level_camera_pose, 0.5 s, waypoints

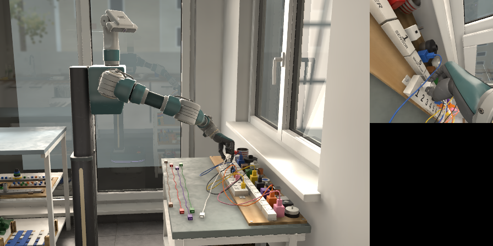R 220 563 1836, 7 84 -53, 99 0 12, 3, tips 14 35 124, 15 61 125, 6 44 63, -10 43 56, -22 42 51. Base. Camera 1434, 0 20 98, 100 -1 0
R555641709507584447599500512003t500500500i500500500m500500500r500500500l500500500 B500500500

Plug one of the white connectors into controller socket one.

R555642709503598480599499512000t503515494i503483494r499500500 B500499500
